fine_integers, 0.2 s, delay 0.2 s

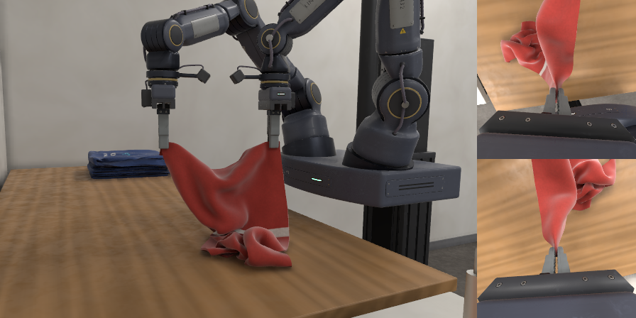R 559 25 1013, 0 0 -100, 25 97 0, 4. L 323 87 1013, 0 0 -100, -26 -97 0, 4. Base. Camera 795 895 1086, -43 -90 -12, -90 43 1
55935,2493,101287,3941,31162,32,406,32267,8659,101292,-31140,4062,-22,408,0,0,0

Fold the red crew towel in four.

55893,2518,101293,3972,31154,44,0,32253,8658,101279,-31148,4024,-28,0,1,4,1
